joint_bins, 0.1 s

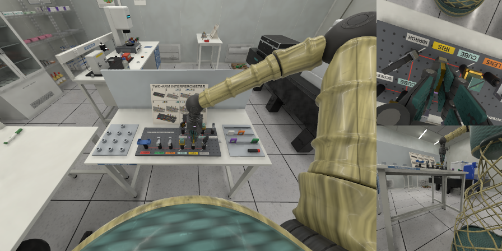R joints 123 32 46 123 -77 -56 -98, 599 -96 985, 0 0 -100, 11 99 0, 8. Torso joints 707. Base. Camera 131 -10 1558, 70 -8 -71, -12 -99 0

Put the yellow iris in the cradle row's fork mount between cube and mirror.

128 128 128 128 128 128 128 3 128 128 128 128
